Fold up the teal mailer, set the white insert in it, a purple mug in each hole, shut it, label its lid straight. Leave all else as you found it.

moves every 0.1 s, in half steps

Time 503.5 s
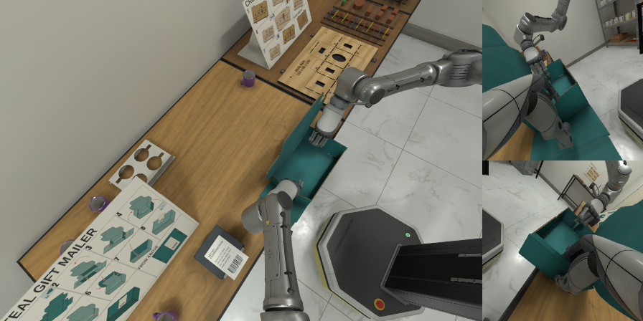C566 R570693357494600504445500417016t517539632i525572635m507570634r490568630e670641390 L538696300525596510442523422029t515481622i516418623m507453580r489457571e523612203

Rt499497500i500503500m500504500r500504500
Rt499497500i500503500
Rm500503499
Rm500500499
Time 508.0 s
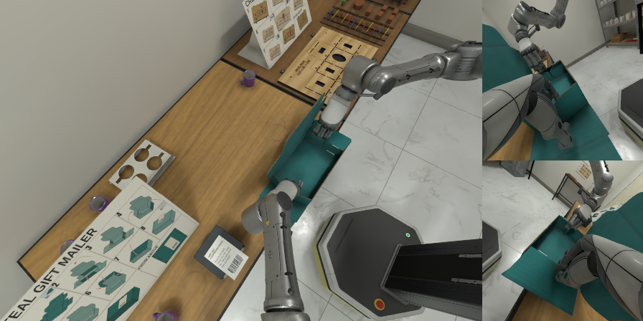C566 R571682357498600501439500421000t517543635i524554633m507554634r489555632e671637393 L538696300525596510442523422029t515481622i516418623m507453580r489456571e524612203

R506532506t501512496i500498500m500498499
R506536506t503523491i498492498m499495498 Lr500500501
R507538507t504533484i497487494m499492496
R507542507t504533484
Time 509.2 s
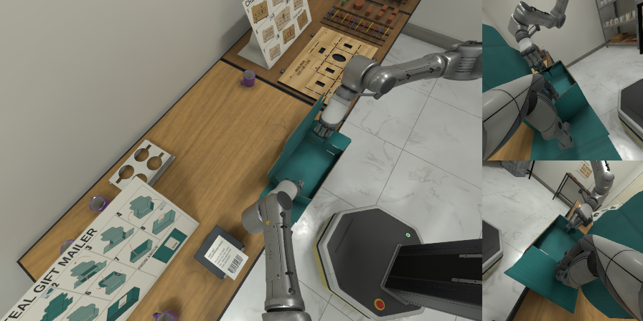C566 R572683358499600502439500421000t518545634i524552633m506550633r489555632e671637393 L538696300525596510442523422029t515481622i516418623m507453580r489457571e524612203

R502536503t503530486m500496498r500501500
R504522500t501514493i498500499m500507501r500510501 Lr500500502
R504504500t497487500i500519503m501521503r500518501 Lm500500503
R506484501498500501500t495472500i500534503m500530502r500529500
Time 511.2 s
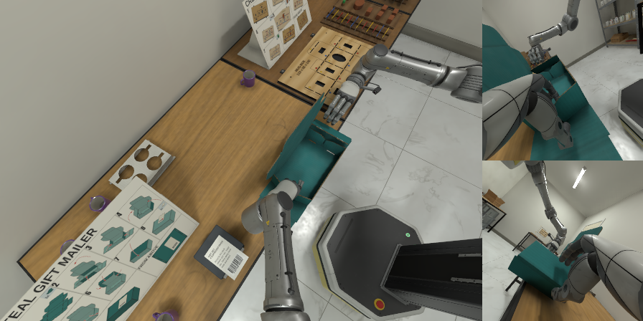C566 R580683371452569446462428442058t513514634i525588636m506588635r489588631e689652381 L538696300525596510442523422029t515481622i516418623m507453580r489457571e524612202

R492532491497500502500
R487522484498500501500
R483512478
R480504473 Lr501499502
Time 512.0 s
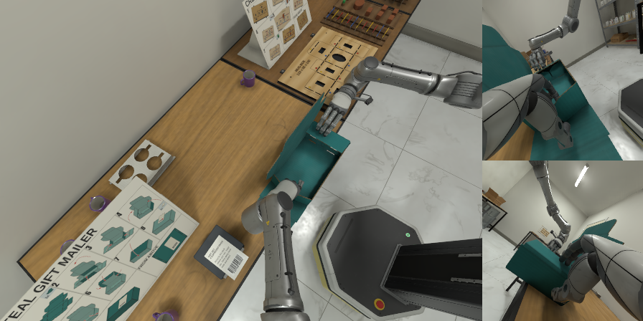C566 R573687362454571447460430440058t513514634i525588636m506588635r489588631e685655379 L538696300525596510442523422029t515481622i516418623m507453580r490456571e524612202

R482484471521502484500 L503510498
R480488473524502482500 Lm499499502
R481492474526502481500 Lr500500501
R484496475527502480500t500501500
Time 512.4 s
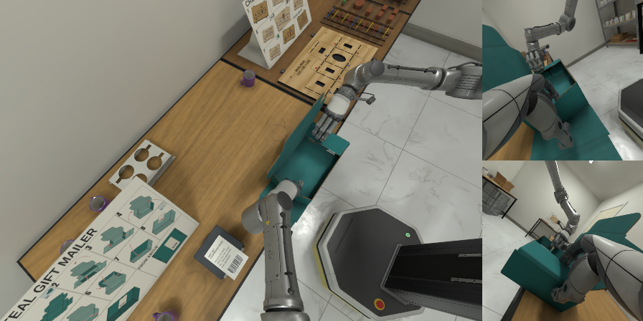C566 R570685357464585461451448430059t512513634i525588636m506588635r489588631e683649384 L538696300525596510442523422029t515481622i516418623m506453580r490456571e524612202

R486500478527504480500
R489504483527504480500t500502500
R493506485527502480500 Lm501500502
R494510487527502480500
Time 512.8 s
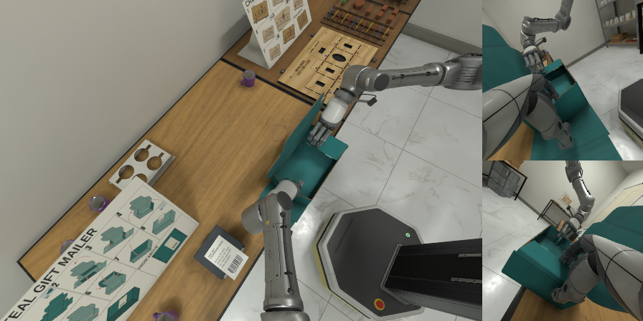C566 R568687354478596481443472423059t512513634i525588636m506588635r489588631e678643389 L538696300525596510442523422029t515481622i516418623m506453580r490457571e524612202

R495510489524502482500t500503500
R497504492515502490500 Lr499500502
hold
Rt501504501
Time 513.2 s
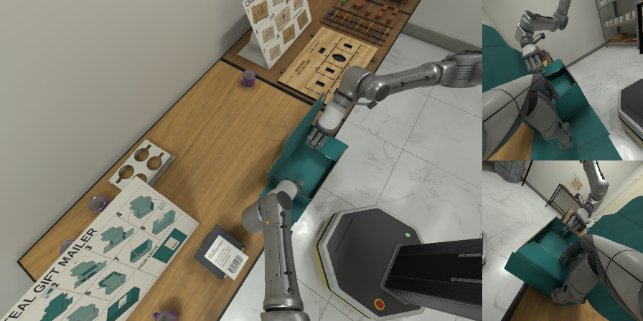C566 R567688353486599493440486421060t512512634i525588636m506588635r489588631e673642390 L538696300525596510442523422029t515481622i516418623m507453580r489457571e524612203

Rt501505500i501500499
R500502500t500502500i500498500m500498500r500498500 Lr501500502
R501508497506500494500t500501500i500495500m500494500r500494500
R501514497512502490500i500491500m500491500r500491500
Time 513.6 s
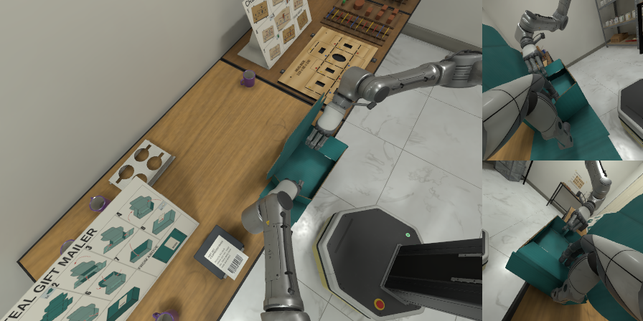C566 R567689353489599496440490421057t512512634i525584635m506585636r489584631e673642389 L538696300525596510442523422029t515481622i516418623m507453580r489457572e524612203

R502516499516502487500t500500499i500489500m500501500r500490500
R500514500516500487500t500501500i500496500m500500499r500495500 Lm499501502
R501512502514500489500t500508499m500498499
R505514504512502490500t500508500
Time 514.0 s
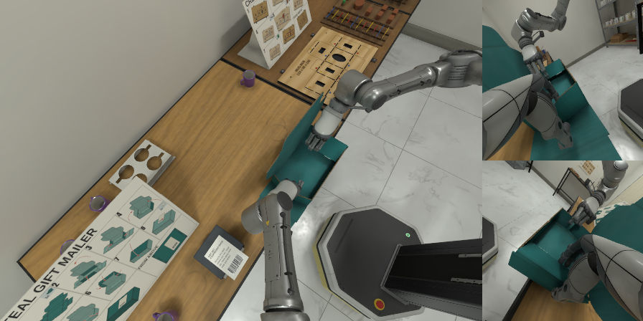C566 R567691353496600506439503421052t513514634i525581635m507584635r489577631e668641389 L538696300525596510442523422029t515481622i516418623m506454580r489457572e524612203

R505518504512502490500t500506500 Lm500500502
R506522506514500489500t500505500 Lr500501501
R507524507512500490500t500505500
R509526511511500491500t500505499 L504512500m500499502
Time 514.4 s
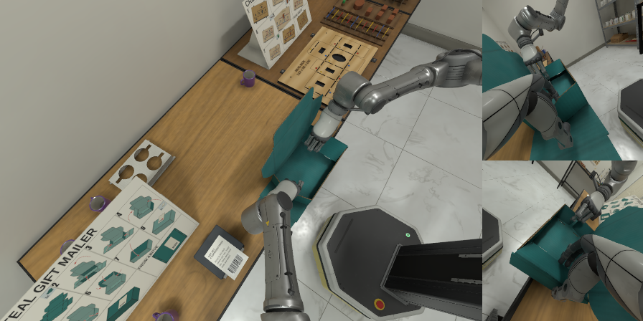C566 R567691353501599513439511421051t513515634i525581635m506584634r489577631e664640389 L538696299525596510442523422029t515481622i516418623m506454580r489457572e524612203

R510530512511500491500t500505499 L504512500r499500500
R511532514512500490500
R513534516
R514536517508498490500
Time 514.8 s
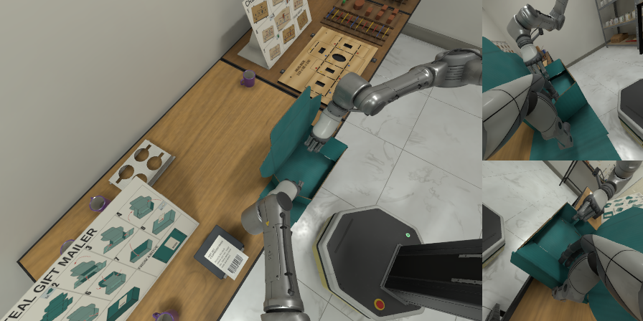C566 R567691353502599516440514421051t513516634i525581635m506584633r489577631e663639389 L538696299525596510442523422029t515481622i516418623m506453579r489457571e524612203

Lr501500500
Lm501500503
R515536516507502493500 Lr501499501
hold
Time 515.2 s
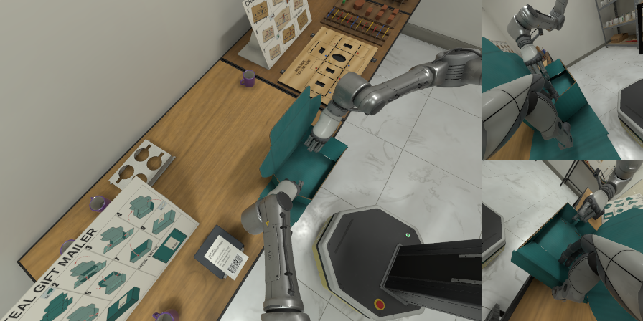C566 R567691354501599516440513421051t513517634i525582635m506585633r489578631e663639389 L538696299525596510442523422029t515481622i516418623m507453579r490457571e524612203

Rt500504500 Lm500500504
Rt500503500r500499500
R514536517506500491500t500503500 Lm499500504
R515538519505498492500 Lr499500501
R516540521504498495500
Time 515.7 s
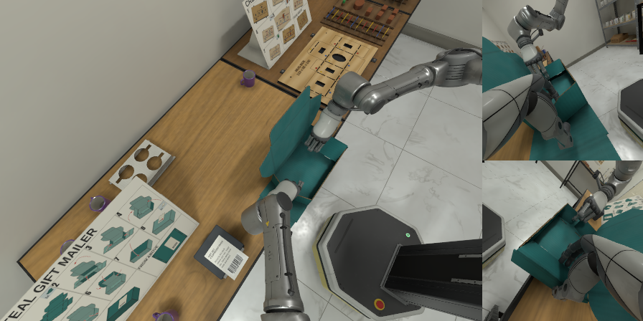C566 R567691354500599514441512420050t513517634i525582635m506585634r489578631e664639390 L538696299525596510442523422029t515481622i516418623m507453579r489457571e524612203

R519540521504500495500 Lm500500504
R519540521503500493500
R519542521501498494500t499502500
R520542523500498496500t499502500 Lm500500505
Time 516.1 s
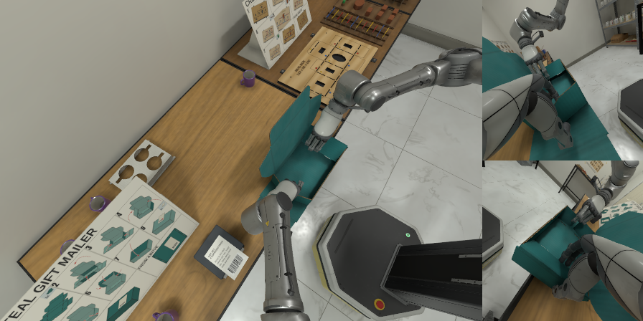C566 R568692354497599510442506418050t513519634i525585635m506587634r489579632e666639390 L538696299525596510442523422029t515481622i516418623m507453579r489457571e524612203

R520542523499498498500t499501500
R520542523499498498500t499501500r500498499
R520540523498500497500t499500500i500493500 Lm499499504r501500500
R519540521498500497500t499500500r500498499
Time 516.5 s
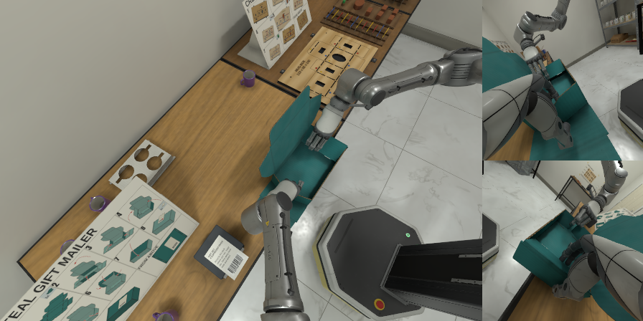C566 R568692355491600502444497418053t514520634i525588635m506590635r489582631e670640390 L538696299525596510442523422029t515481622i516418623m506453580r489457571e524612203

Rt499500500r500499500
Rt499500500 Lr500500501
R501502502500500500500t499500500r500499500
Rt499501500
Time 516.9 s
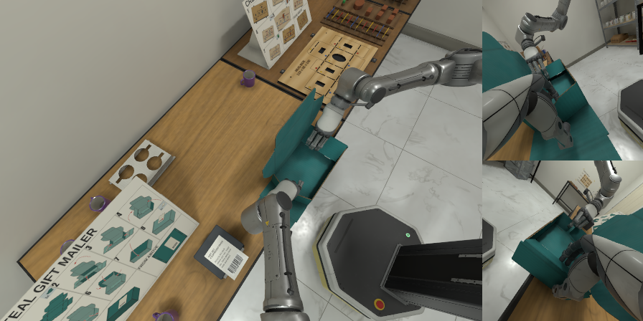C566 R568692355489599498444492418051t513519634i525586635m506586635r489582631e671640390 L538696300525596510442523422029t515481622i516418623m506453580r490457571e524612203

Rt499501500r500499500
Rt499501500m500495500r500499500 Lm501500503
Rt499501500
R506510506r500499500
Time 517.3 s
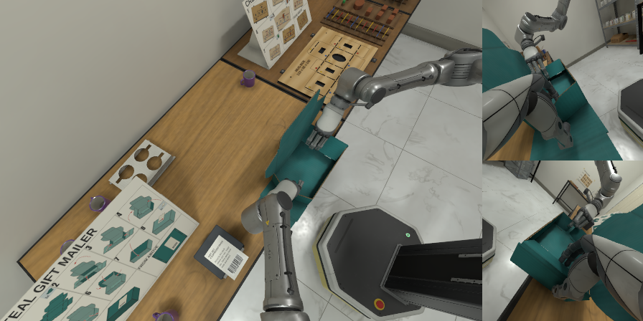C566 R568692355489599499444493417051t513519634i525585635m507586635r489581631e671640390 L538696300525596510442523422029t515481622i516418623m507453581r490457571e524612203

R511526514506498494500 Lr499500502
R520546523508498490500t500502499r500499500
R522548524505498492500t499501500r500499500
R519540521498498497500t499501500i499490500m500492500
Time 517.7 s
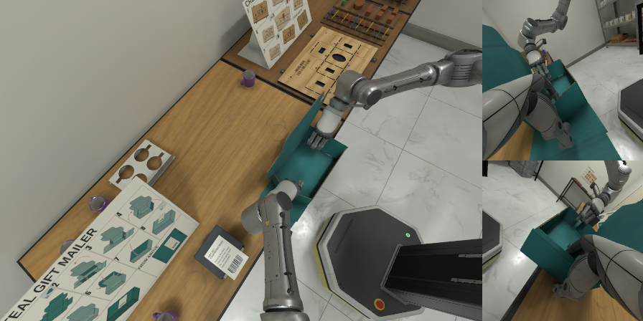C566 R571698359492600501445496416045t514520634i525581635m507582635r489580631e672641390 L538696300525596510442523422029t515481622i516418623m507453580r489457571e524612203

Rt500504500i500493500m500495500r500499500 Lm499500503
Rt500506499i500492499m500495499r500498500
Rt500507499i500491499m500494499 Lm499501502r501499502
R502498499500500500500t500507498i499490498m500494499r500498500
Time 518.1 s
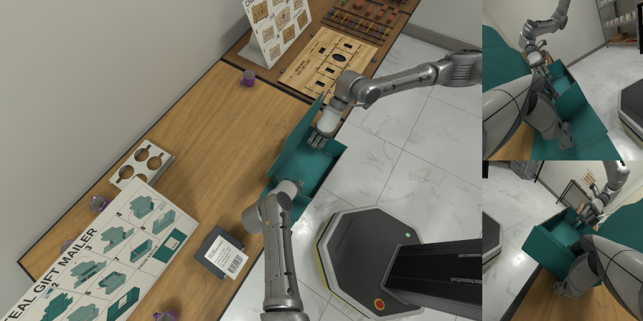C566 R571698359492600500446495416034t515527633i525577635m507577635r489578631e672641390 L538696300525596510442523422029t515481622i516418623m506454580r489457571e524612203

Rt500507499i499490499m500494500r500498500 Lm500500502
Rt500507499i499490499m500495500
R501500502t500507499i499491499m500495500r500498499
Rt500508498i499490498m500494499r500498499
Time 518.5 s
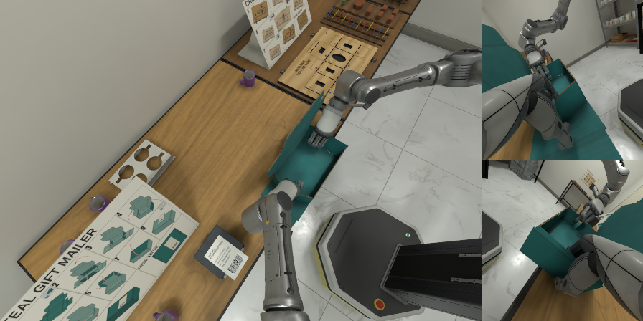C566 R571699359492600499446495416019t516535632i524571635m507571635r489576631e672641390 L538696300525596510442523422029t515481622i516418623m506454581r490456571e524612203

Rt500508498i499489497m500494498 Lm501500502
Rt500508498i499489497m500494498 Lr499500502
R501498502t500509498i499489497r500499500 Lm500499501
R500494500499500503500t500510497i499488497m500495499 L503510498
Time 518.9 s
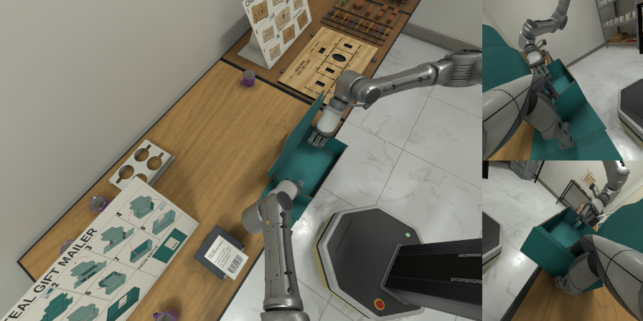C566 R571698359492600499446495416014t517537632i524568635m507568634r489574630e672641390 L538696300525596510442523422029t515481622i516418623m507453580r489457571e524612203

R500492500498500504500t500511497i499488497m499494499r500499500 L503512498
Rt500513496i499487497m499494499r500499500 Lr500500502
R500498500t500515495i499486496m500493498r500499500 L504510500
Rt501517494i498485495m500493497r500498500
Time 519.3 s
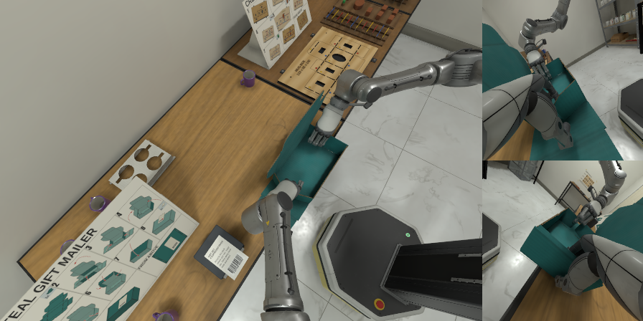C566 R571697359490600498446493416012t517538632i525566636m507566635r489573630e673641390 L538697300525596510442523422029t515481622i516418623m507453580r489457571e524612203

Rt501519494i498485495m500492498
Rt501520493i498485495r500498500
Rt501521492i498484494m500492497r500498500
Rt502522491i498483494m499491496r500498500
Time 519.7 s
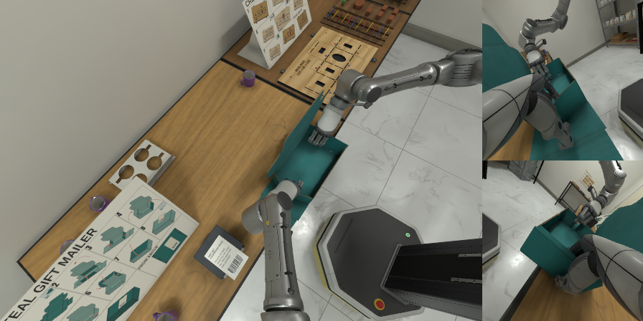C566 R571697359490600498446493416011t517538632i525565636m507565636r489570630e673641390 L538697300525596510442523422029t515481622i516418623m507453580r489457571e524612203

Rt502523490i497482493r500498500 Lr501500503
Rt502524490r500498500 Lm500500502
Rt502525490i497482493m500491496r500498500
R499500498t502525490r500498500
R498502497503500498500t502525489r500498500
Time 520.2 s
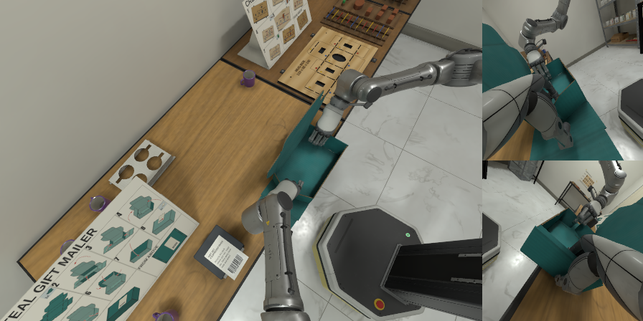C566 R571698359490600498446493416009t517539632i524565636m506564635r489568630e673641390 L538697300525596510442523422029t515481622i516418623m507453580r490457571e524612203

R498502497505500497500t502525489r500498500 Lr499499503
R497500495507500496500t502525489r500498500
R497500495506500494500t502525489r500498500
R497502495506500494500t502526489r500498500
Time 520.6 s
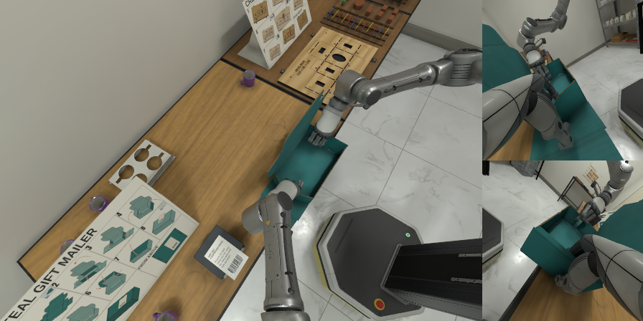C566 R571698359494600503445499416009t517538632i524564635m507563635r489565630e671640390 L538697300525596510442523422029t515481622i516418623m507453580r489457571e524612203

R498502494507500496500t502526489r500498499
R498502494507500496500t502526488r500498499
R497502495505500497500t502527488
Rt502527488m500493497 Lm500501501
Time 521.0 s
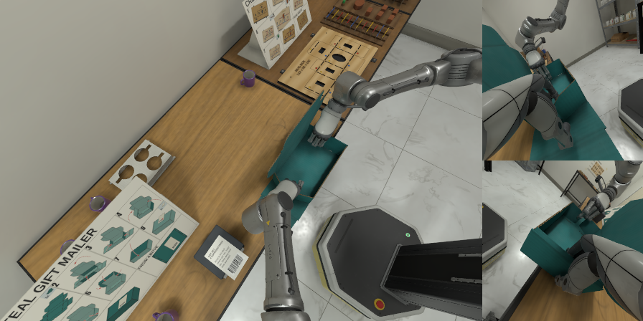C566 R570698359497600508445505416009t517537633i524563635m506562635r489563630e669640390 L538697300525596510442523422029t515481622i516418623m507453580r489457571e524612202

Rt502527488m500494497
R500500496t502527488i498485494
Rt502527488 Lm500500502
Rt502527488
Rt502527488 Lm500499502
Rt502527488
Rt502528488 Lr500500504
R500500496502500499500t502528488 Lm499499502
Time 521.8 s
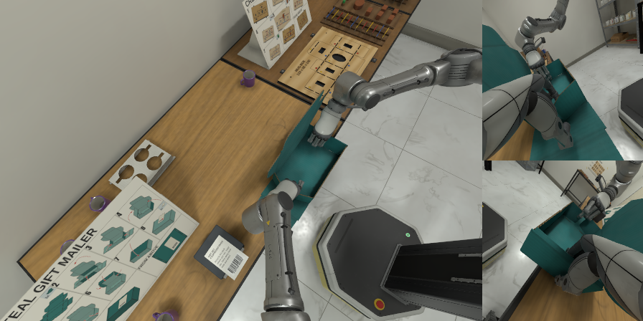C566 R570698359497600508445505416009t517537633i524563635m507562635r489563629e669640390 L539697300525596510442523422029t515481622i516418623m507453580r489457571e524612202

Rt502528488
R501502497502500496500t502527488
R501502497504500495500t502528488
R502502499t502527488 L503510498
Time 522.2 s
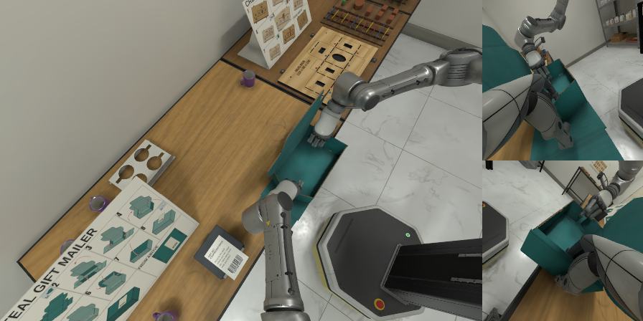C566 R570699359499600510445508417009t517538633i524563635m507562635r489563629e668640390 L538696300525596510442523422029t515481622i516418623m506453580r489457571e524612202

R502502499503500498500t502527488
R502502499505500497500t501527488 Lm501500502
R502502499505500497500t501526489 Lr500500503
R503502501t501526489
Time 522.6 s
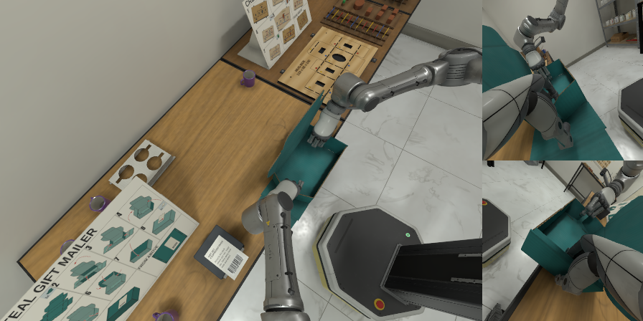C566 R571699359501599513445511417007t517539632i524563635m507562635r489563629e667640390 L538696300525596510442523422029t515481622i516418623m507453581r489457572e524612202

Rt501526489 Lm500500501
R502502499502500499500t501527488i498482493m499492497
Rt501527488 Lr499500502
Rt501527488
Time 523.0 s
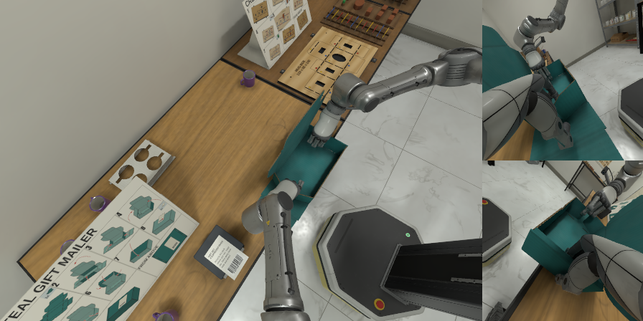C566 R571699359501599513445512417006t517540632i525562635m506562635r489563629e667640390 L538696300525596510442523422029t515481622i516418623m507453581r489457572e524612203

Rt501527488
Rt501527488
Rt501527488m500493498
Rt501527488 Lm500500501r501499502
Rt501527488
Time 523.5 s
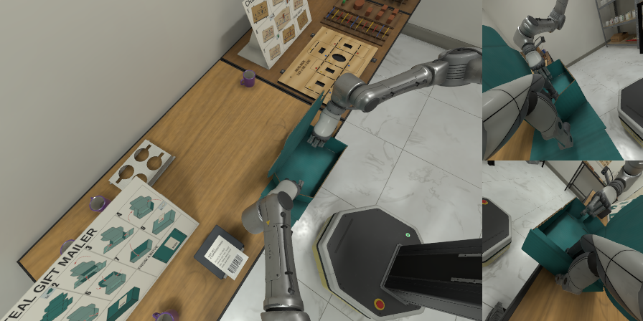C566 R571699359501599513445512417005t517540632i525562635m507561635r489563629e667640390 L538696300525596510442523422029t515481622i516418623m507453580r489457571e524612203

R503502501497500502500t501527488
R503504501493500504500t501527488 Lm499500501
R503506501492500505500t501527488
R503508501492500505500t501527488
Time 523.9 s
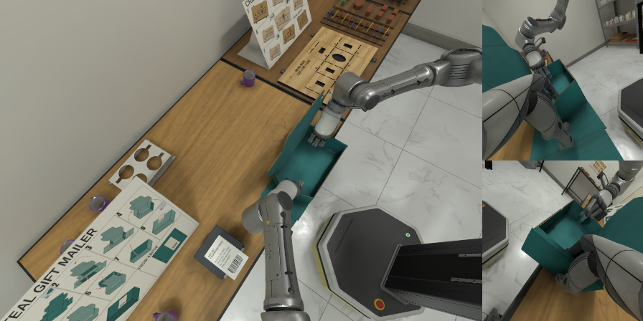C566 R571699359498600508445506417005t517540632i525561635m507561635r489563629e669640390 L538696300525596510442523422029t515481622i516418623m506453580r490456571e524612203

R503510501493498504500t501527488 Lm500500501
R503510501495500503500t501527488 Lr500500503
R502510499497500502500t501526488
Rt501526489
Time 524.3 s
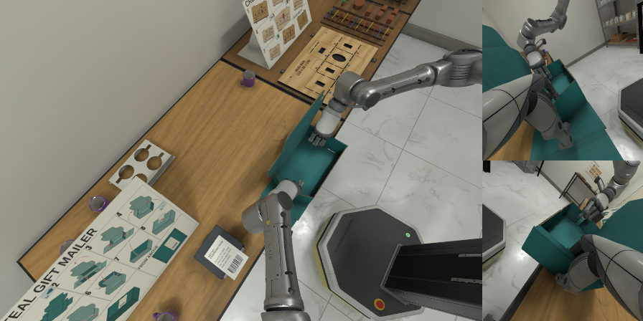C566 R571700359495600505445502416004t517541632i525561635m507561635r489563629e671640390 L538696300525596510442523422029t515481622i516418623m506453580r490456571e524612203

Rt500526489
Rt500525489 Lr499501503
Rt500525489 Lm501500501
Rt500525489
Rt500516494i498490496m500496498
R501508497t500503499i500498499m500499499 Lr500500502
R502506499t500499500i500501500m500501500r500501500 L503510498498500497500
R502502499 Lr501500502
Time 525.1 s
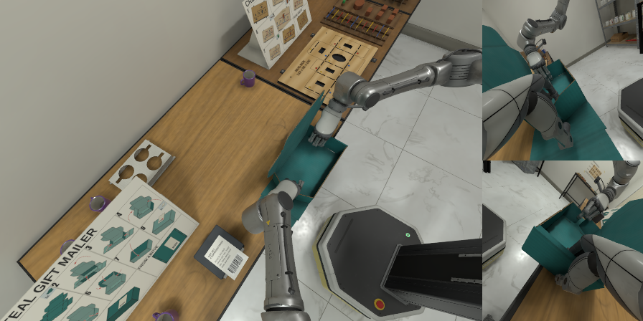C566 R571700359495600505445502416007t517539632i525562635m507562635r489563629e671641390 L539696300525596510442523422029t515481622i516418623m507453580r489457571e524612203

Rt500500499i500501500m500501500r500502500 Lm499500502
Ri500501500m500501500r500502500
Rt500498500i500504500m500504500r500504500
Rt499494501i500507500m500508500r500505501
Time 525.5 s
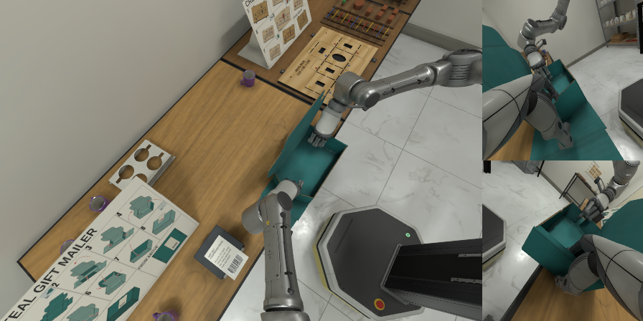C566 R571700359495600505445502416011t517537632i525564635m507564635r489566629e671641390 L538696300525596510442523422029t515481622i516418623m506453580r490457571e524612202

Rt499492502i500508500r500505501
Rt499495501m500503500r500502501 Lr499499502
R500500500t500499501i499504501r500501501
hold
